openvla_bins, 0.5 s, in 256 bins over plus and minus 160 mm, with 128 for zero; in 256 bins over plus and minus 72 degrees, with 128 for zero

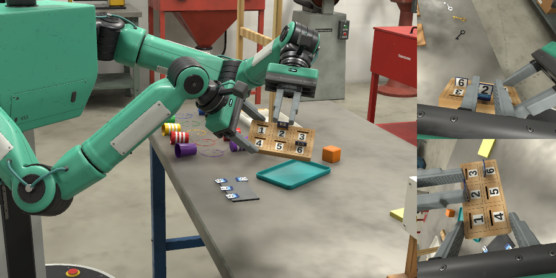R 102 -13 1235, 68 52 51, -24 82 -52, 70. L 161 -46 1215, -23 87 -45, -97 -17 18, 23. Camera 581, 1 -95 -31

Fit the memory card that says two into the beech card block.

128 128 128 128 128 128 140 128 131 133 128 128 128 0
